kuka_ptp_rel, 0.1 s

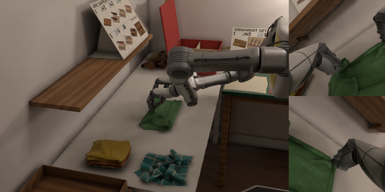R joints 23 32 -40 96 -9 -53 59, 712 -218 40, 38 0 -92, 92 1 38, 0, tips 17 42 134, 25 52 135, 8 53 136, -11 51 132. L joints 87 24 -122 101 15 -75 137, 677 -12 77, 38 1 -92, -92 -3 -39, 0, tips 17 -43 134, 27 -54 136, 3 -51 134, -11 -51 131. Torso joints 738. Base. Camera 240 1415 888, 29 -85 -45, -95 -30 -4

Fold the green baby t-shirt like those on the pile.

R: PTP_REL {A1 -1.30, A2 -0.51, A3 0.58, A4 -0.31, A5 -2.69, A6 1.91, A7 0.98}
R: GRIP(0.5)
L: PTP_REL {A1 -1.34, A2 -1.07, A3 -0.57, A4 -0.27, A5 -1.44, A6 -2.70, A7 1.07}
